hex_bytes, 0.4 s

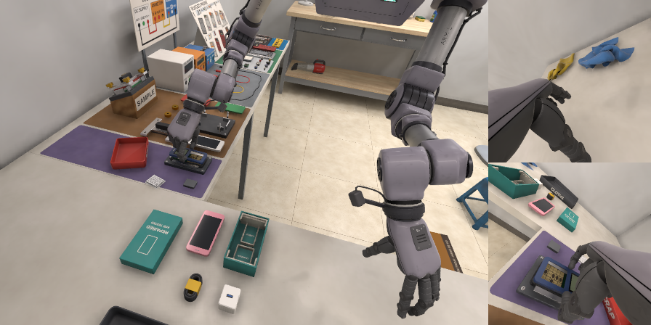R -137 550 659, -6 100 0, -39 -2 -92, 26, tips 14 18 109, 23 75 110, 5 45 63, -12 42 56, -28 39 52. L 314 488 243, -1 100 -1, -29 1 96, 96, tips 15 12 123, 26 -105 124, 5 -106 125, -16 -106 122, -40 -102 103. Base. Camera 585, 5 65 76, 100 -8 0

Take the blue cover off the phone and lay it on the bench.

7EE803749800800800E1380E8047F37FF7F27F38008008007FF80C8017FB8167EC800800800800800800000800800800800800800800800800800800800800800800800800800
